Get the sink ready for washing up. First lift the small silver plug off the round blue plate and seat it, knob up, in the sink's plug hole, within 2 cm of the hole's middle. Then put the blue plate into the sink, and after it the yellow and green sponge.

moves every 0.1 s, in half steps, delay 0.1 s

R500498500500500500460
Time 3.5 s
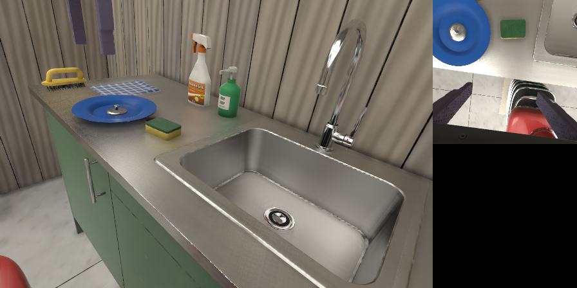C528 R437521383500600501572500430128

R494506513502498498460
R488520535506496497460
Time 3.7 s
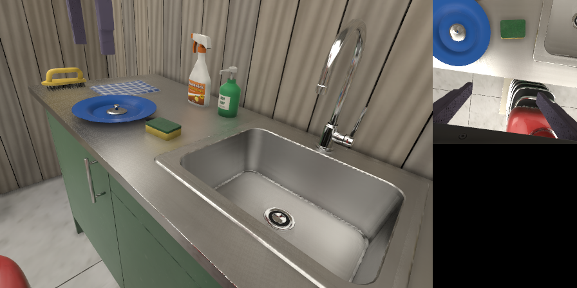C528 R437521383500600501572500430128

R480536559509494494500
R476546578513492492460
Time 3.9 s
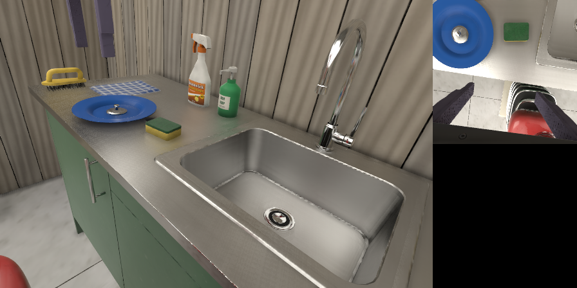C528 R436524388502600503573501431118

R470552589514490489460
R468554591516490489460
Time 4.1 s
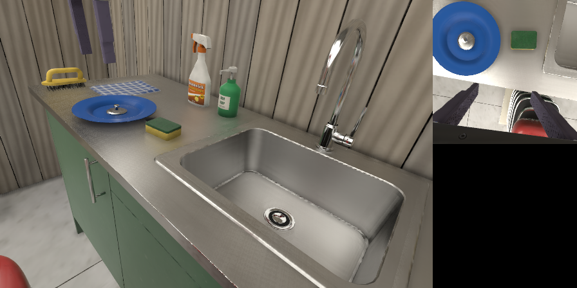C528 R433529396505600507575501434100

R468554593516490489460
R468552593517490491460
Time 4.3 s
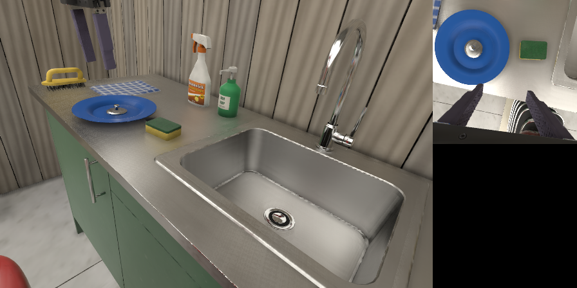C528 R430535405509599512577501436082

R470554593517490491465
R472554591515490491500
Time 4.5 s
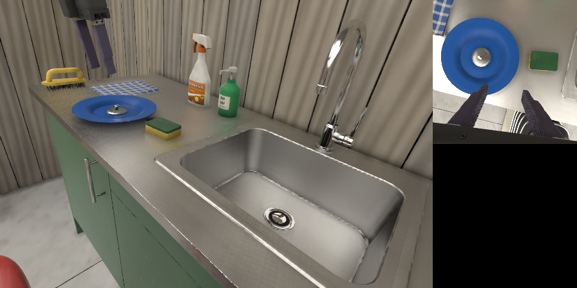C528 R427540415512598517579501439064

R472558589515490491500
R476562588517490491500
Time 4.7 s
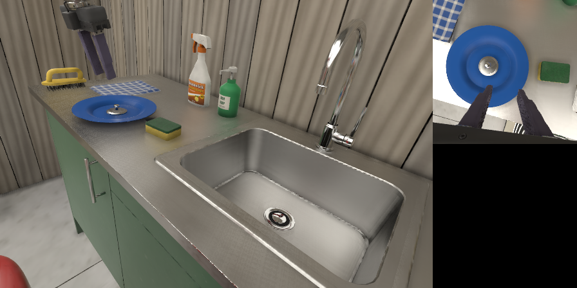C528 R425546424514597521581501442046

R480566579516490489500
R488568569516490489500
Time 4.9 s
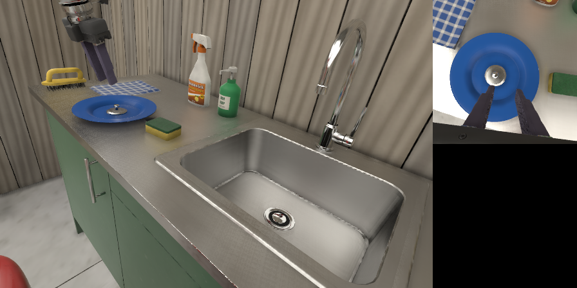C528 R422553433517595527583501445042

R495560550515490491500
R502546530513492494500
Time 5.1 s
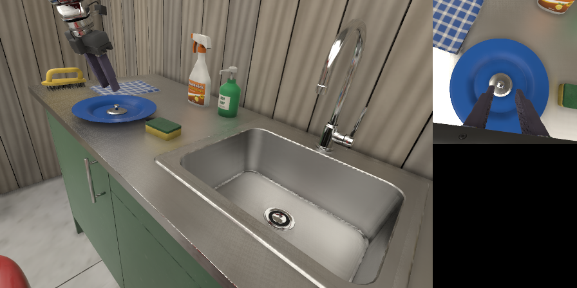C528 R422560440520593532585500448042

R503526516
hold
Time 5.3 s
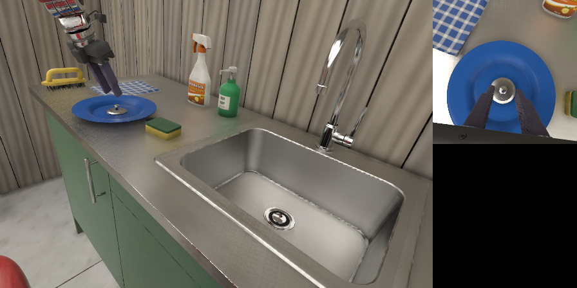C528 R422565442521591535587500450042

R500500502502500500500
hold
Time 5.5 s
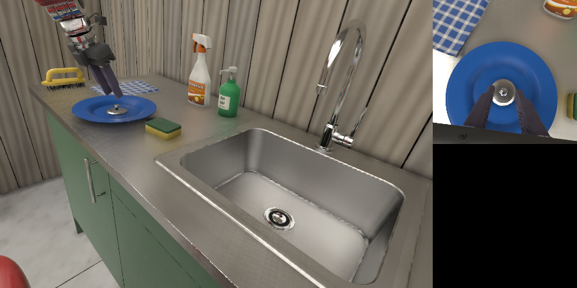C528 R422565443521591536587500450042

R500498498500500500497
R502508502
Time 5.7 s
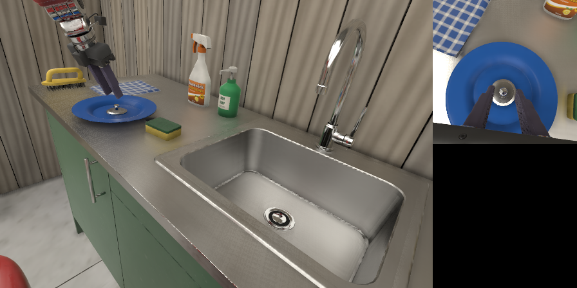C528 R422565443521591537587500450042

R504524509
R504538511
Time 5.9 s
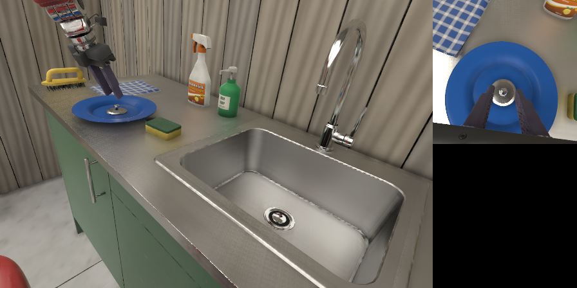C528 R422567443521591536587500450042

R502542510
R501536504
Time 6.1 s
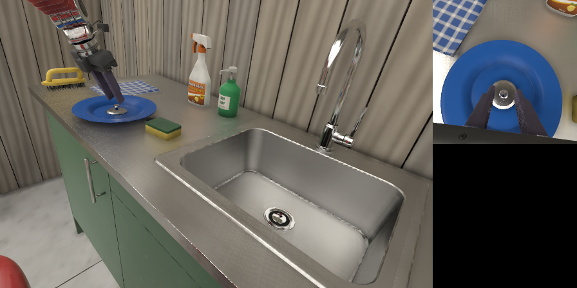C528 R423571444521591536587500450039

R500530500
R500516500
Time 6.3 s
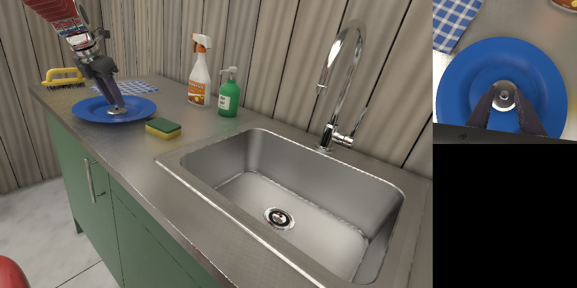C528 R423575445521591536587500450039

hold
hold
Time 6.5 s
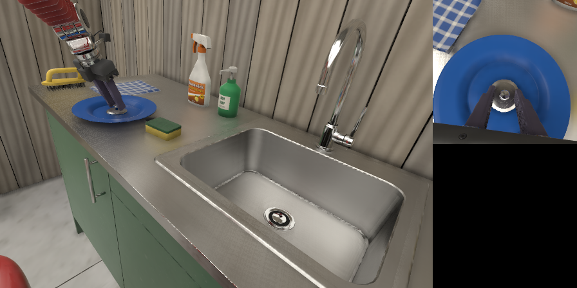C528 R423577445521591536587500450039

R500496500500500500461
hold
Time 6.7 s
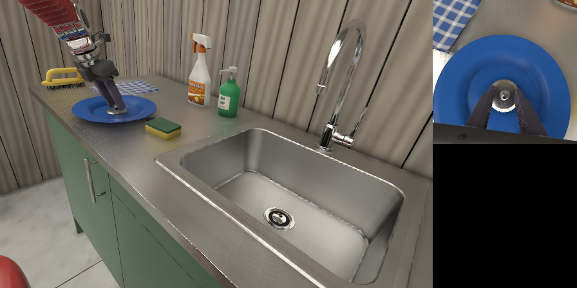C528 R423577445521591536587500450039

hold
hold
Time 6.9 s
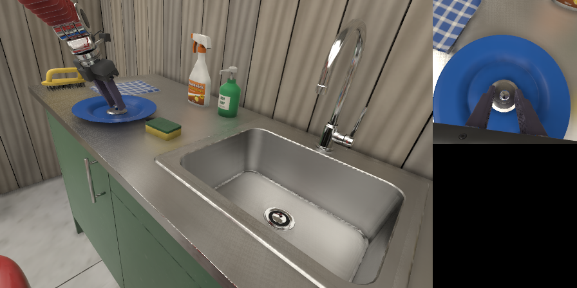C528 R423577445521591536587500450034

hold
hold
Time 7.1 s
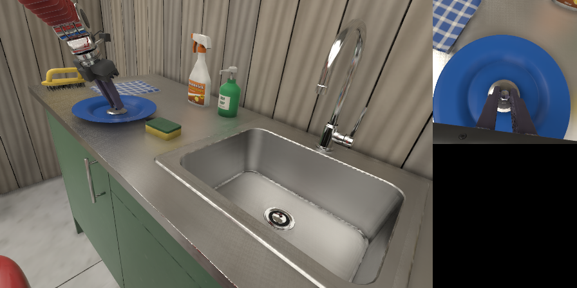C528 R423577445521591536587500450020

hold
hold
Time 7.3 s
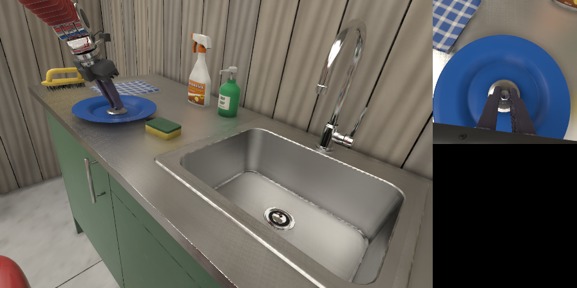C528 R423577445521591536587500450019

R500494498
R500476498
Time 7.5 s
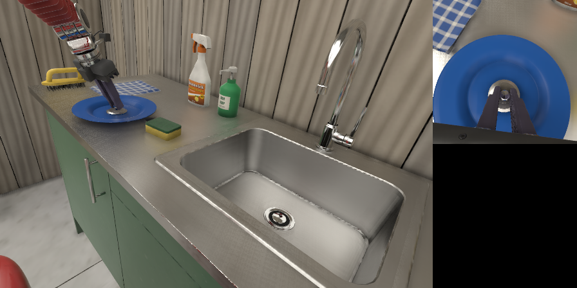C528 R423577445521591536587500450019

R504454497
R513438494
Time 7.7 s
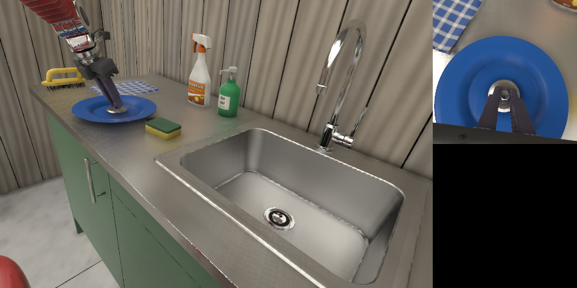C528 R423574445521591536587500450019

R523438490
R522450488
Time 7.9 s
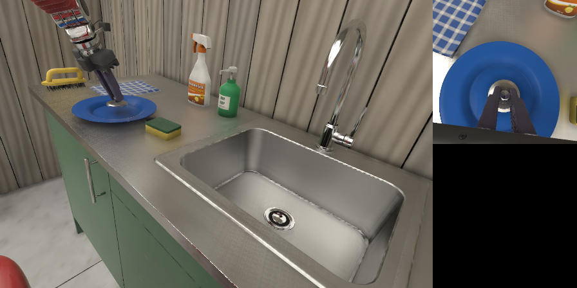C528 R425568444521591536587500450019

R519468490
R511484496
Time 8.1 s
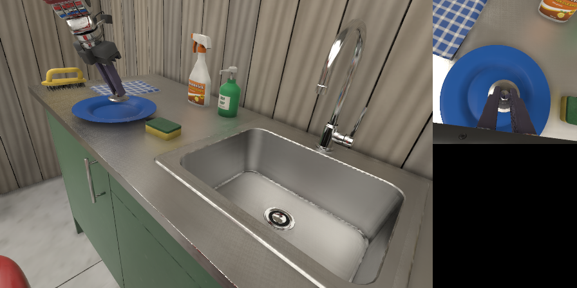C528 R427563443521591536587500450019

R504492499
hold
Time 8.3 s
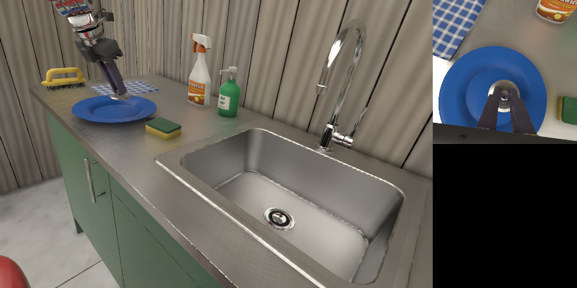C528 R428562442521591536587500450019

hold
hold
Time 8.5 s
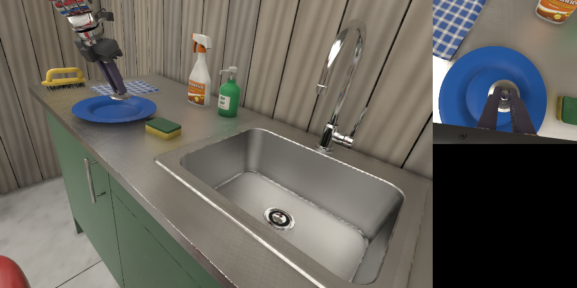C528 R428562442521591536587500450019

hold
R500496498
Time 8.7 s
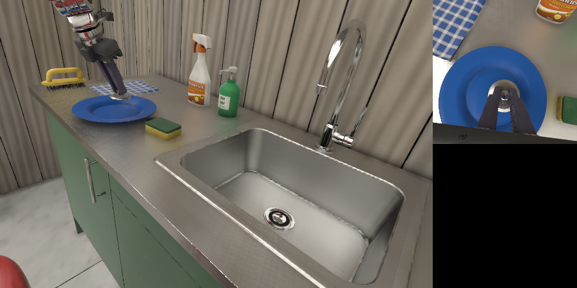C528 R428562442521591536587500450019

hold
hold
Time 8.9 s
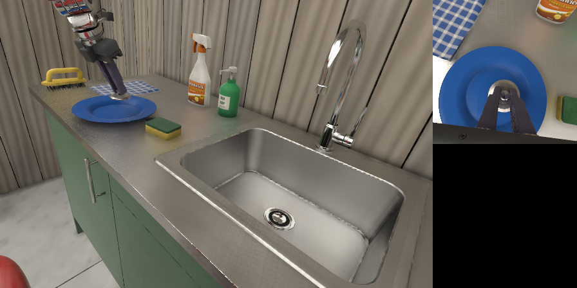C528 R428562442521591536587500450019

hold
R525498483500504500500
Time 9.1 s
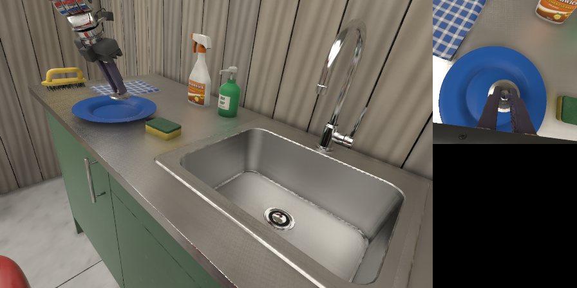C528 R428562442521591536587500450019

R555498467502510500500
R582498450502518500500
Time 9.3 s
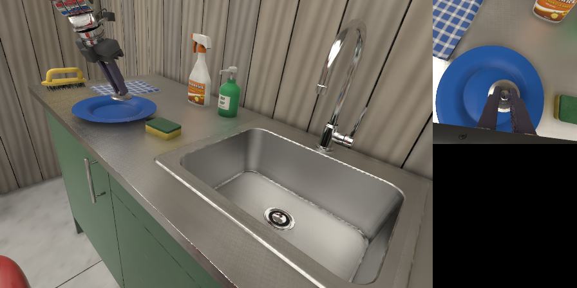C528 R431562440522591536586500448019

R597500441500522500500
R604500436498522500500
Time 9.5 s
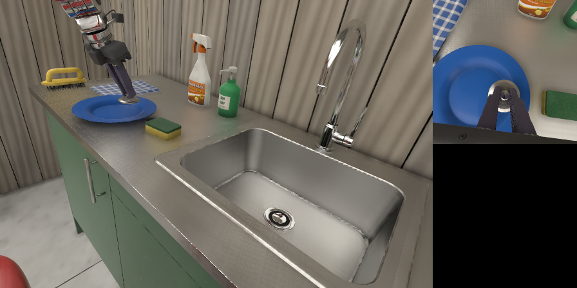C528 R442562433524591535581501441019

R606500436498522498500
R606500436498524498500
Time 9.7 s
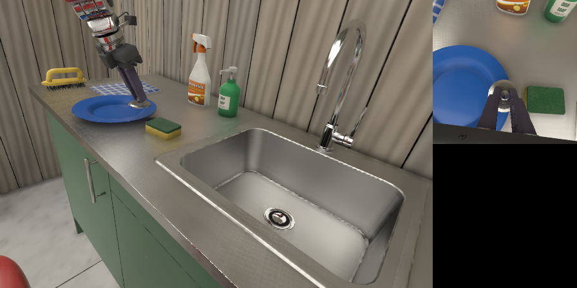C528 R453563426527591532576501435019

R606500438500524498500
R604500436500522498500
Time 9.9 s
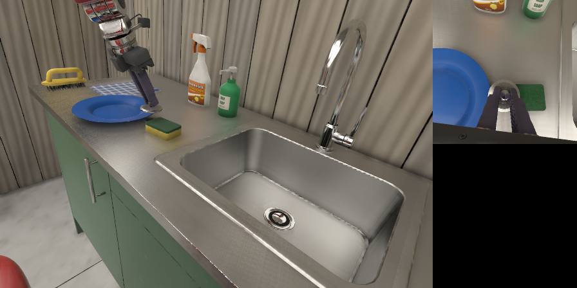C528 R461563421529591530572500431019

R604500436500522498500
R604502436498522500500
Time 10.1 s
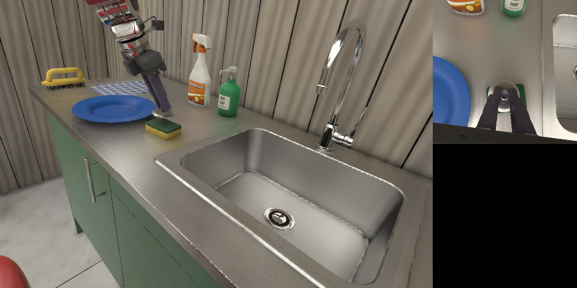C528 R471563415531591529567500425019

R606500436500524500500
R604500436500524498500
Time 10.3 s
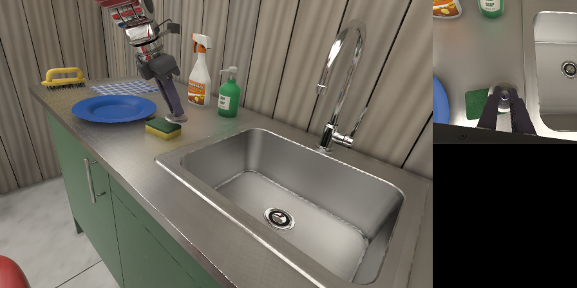C528 R482564408533591526561501420019

R605502438500524498500
R605508438498522498500
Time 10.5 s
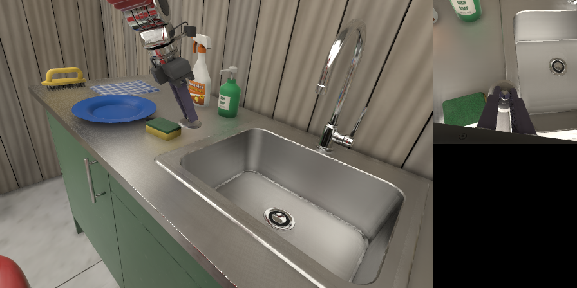C528 R493564402535591523554501416019

R605514440498522498500
R603524442500524498500
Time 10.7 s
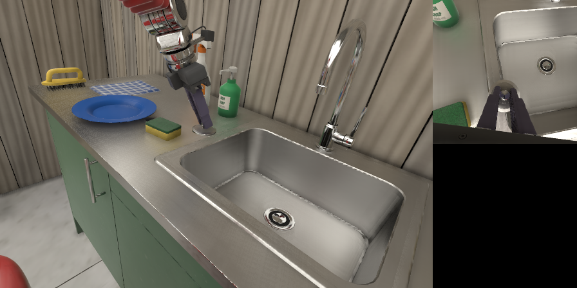C528 R503565395537591520547500412019

R604532446500524498500
R601544451500516498500
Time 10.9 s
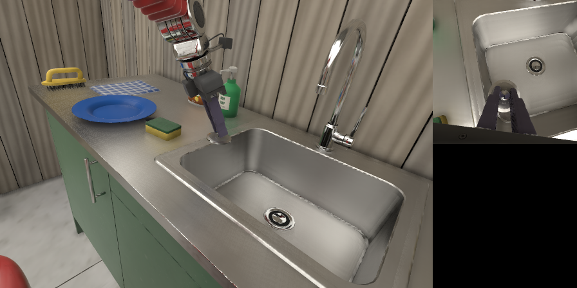C528 R514568389538591517539500408019

R598550458
R593560463
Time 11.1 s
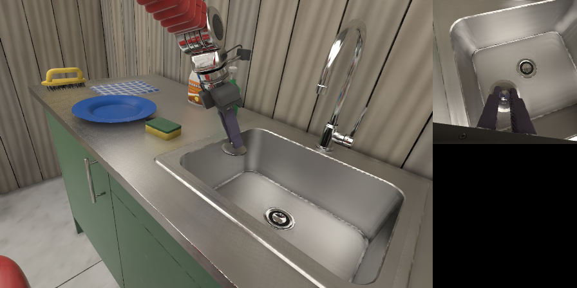C528 R524573384539591515535500406019

R590568467
R586576472
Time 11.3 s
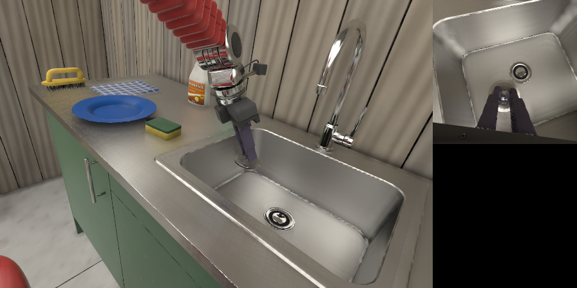C528 R533579380539591515535500406019

R583580475
R576578480
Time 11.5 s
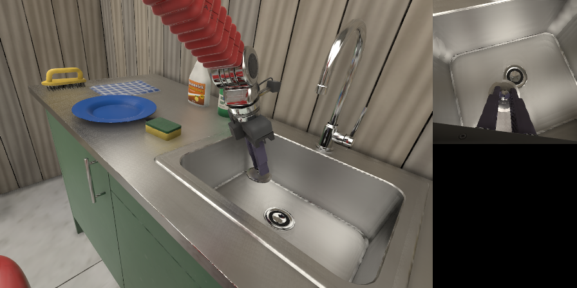C528 R544590377539591514535500406019

R570574481
R554558486
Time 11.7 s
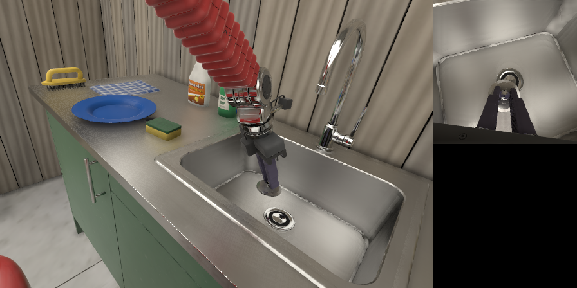C528 R550596375539591514535500406019

R537540491
R518518497
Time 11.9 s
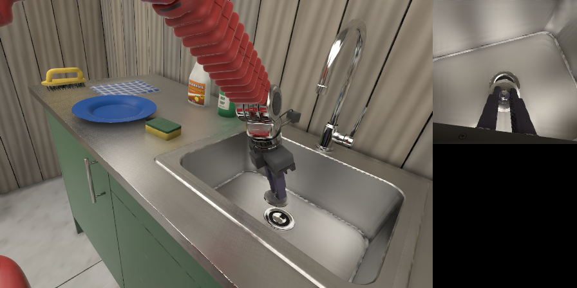C528 R555602373539591514535500406019

R506504499500500500500
R500496500
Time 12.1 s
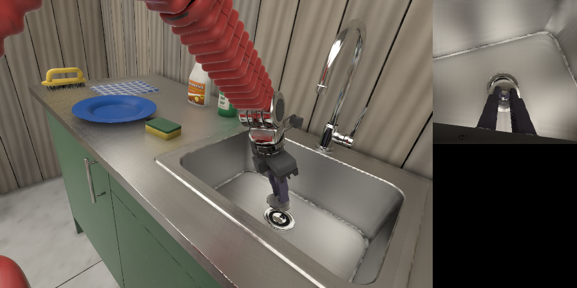C528 R557604373540591514535500406019

hold
R500500500
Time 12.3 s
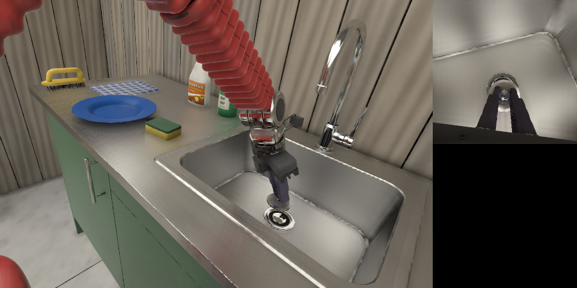C528 R557603373540591514535500406019

R507516505
R516536509
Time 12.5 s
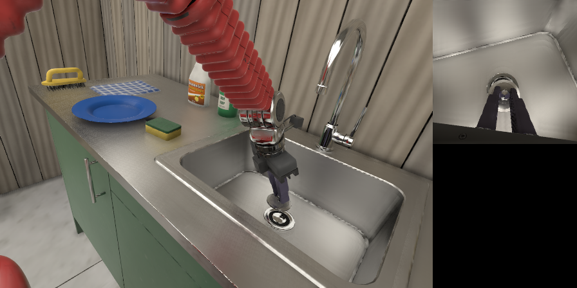C528 R557604373540591514535500406019

R520552511
R520554509
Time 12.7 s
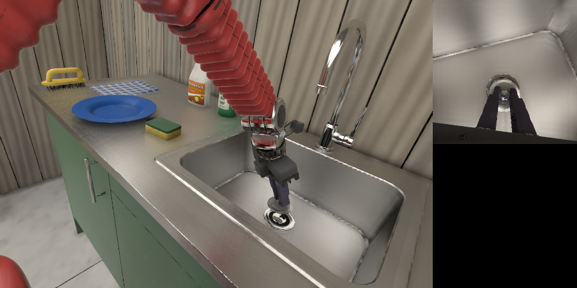C528 R559609374539591514535500406019

R511548506
R505540503
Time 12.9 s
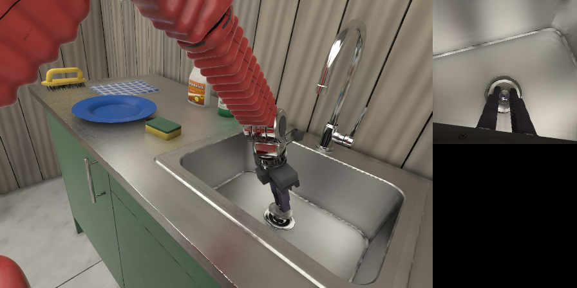C528 R561615375539591514535500406019

R500528500
R500520498500500500521
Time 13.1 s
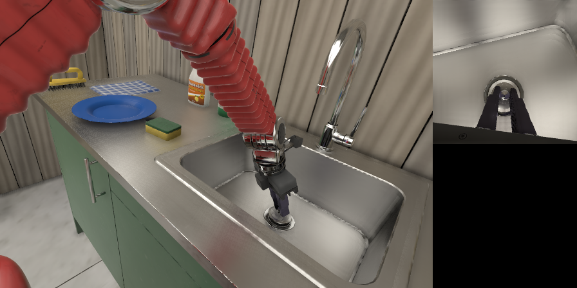C528 R561619376539591514535500406019

hold
hold
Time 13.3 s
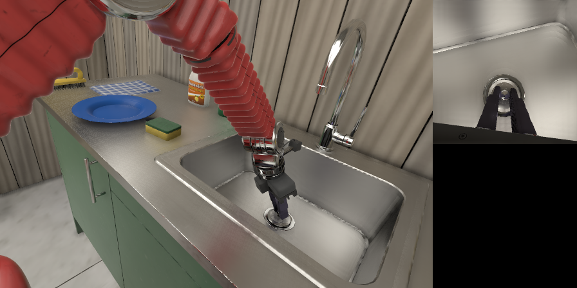C528 R561620375539591514535500406019

hold
hold
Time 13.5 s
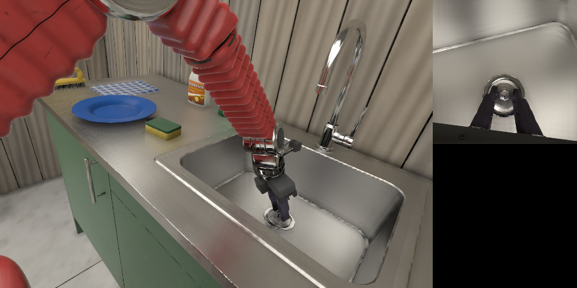C528 R561620375539591514535500406035

hold
hold
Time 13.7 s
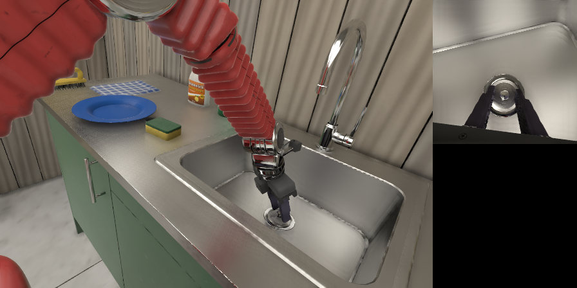C528 R561620375539591514535500406040

hold
R500470500
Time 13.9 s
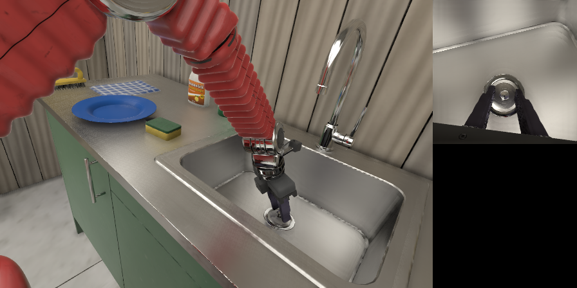C528 R561620375539591514535500406040

R498438500
R491408504
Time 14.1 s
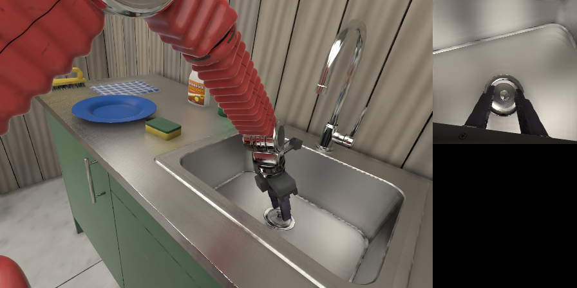C528 R561617375540591514535500406040

R477398508500500498500
R461396517496492491500
